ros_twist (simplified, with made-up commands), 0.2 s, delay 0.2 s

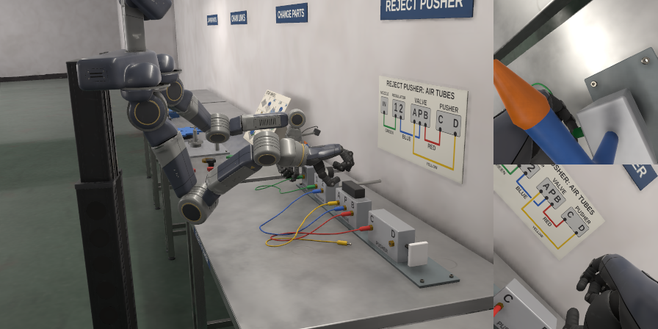R 588 -282 229, 62 0 -79, 75 31 59, 14, tips 17 26 106, 17 67 107, 6 44 75, -10 40 66, -22 39 59. L 528 324 45, 11 -57 -82, 44 -71 55, 0, tips 13 -41 105, 19 -54 109, 7 -43 69, -10 -41 61, -21 -40 55. Base. Camera 292 -1635 631, 3 97 -25, 100 -4 -4

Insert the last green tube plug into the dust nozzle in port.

right_twist: {linear: {x: 0.000, y: 0.000, z: 0.000}, angular: {x: 0.00, y: 0.00, z: 0.00}}
right_gripper: {position: 0.014}
right_thumb: {thumb_x: 0.000, thumb_y: 0.000, thumb_z: 0.000}
right_index: {index_x: 0.000, index_y: 0.000, index_z: 0.000}
right_middle: {middle_x: 0.000, middle_y: 0.000, middle_z: 0.000}
right_ring: {ring_x: 0.000, ring_y: 0.000, ring_z: 0.000}
right_little: {little_x: 0.000, little_y: 0.000, little_z: 0.000}
left_twist: {linear: {x: -0.004, y: -0.001, z: -0.001}, angular: {x: -0.02, y: -0.04, z: -0.02}}
left_gripper: {position: 0.000}
left_thumb: {thumb_x: 0.000, thumb_y: 0.000, thumb_z: 0.000}
left_index: {index_x: 0.000, index_y: 0.000, index_z: 0.000}
left_middle: {middle_x: 0.000, middle_y: 0.000, middle_z: 0.000}
left_ring: {ring_x: 0.000, ring_y: -0.005, ring_z: -0.007}
left_little: {little_x: 0.000, little_y: 0.000, little_z: 0.000}
cmd_vel: {linear: {x: 0.000, y: 0.000}, angular: {z: 0.00}}
